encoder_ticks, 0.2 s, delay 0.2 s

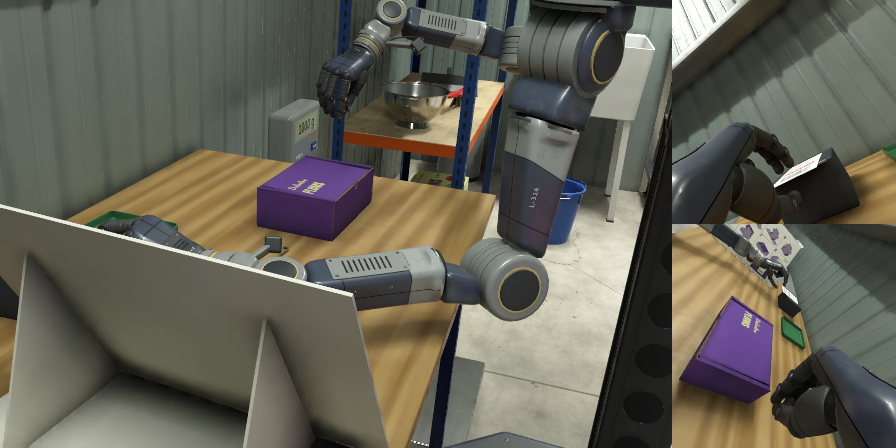R joints 58 71 -78 83 108 -67 -62, 528 -191 935, 15 18 -97, 23 95 21, 0, tips 15 41 123, 21 51 126, 4 50 125, -12 51 122, -27 53 109. L joints 59 17 -23 71 109 -34 -96, 587 459 862, 85 0 -53, -52 -13 -84, 27, tips 15 -26 124, 23 -68 126, 6 -68 125, -9 -40 66, -21 -39 60. Torso joints 540. Base. Camera 34 1143 1280, 32 -87 -38, -93 -36 6
2711,2861,1164,2987,3281,1284,1339,0,15,41,123,21,51,126,4,50,125,-12,51,122,-27,53,109,2723,2246,1789,2860,3291,1662,959,27,15,-26,124,23,-68,126,6,-68,125,-9,-40,66,-21,-39,60,540,0,0,2048

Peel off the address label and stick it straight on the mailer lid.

2711,2861,1164,2987,3282,1283,1340,0,15,44,123,21,48,125,4,49,124,-12,52,122,-27,53,109,2690,2291,1779,2804,3350,1693,914,27,15,-25,125,23,-68,126,6,-67,125,-10,-40,66,-21,-39,60,540,0,0,2048
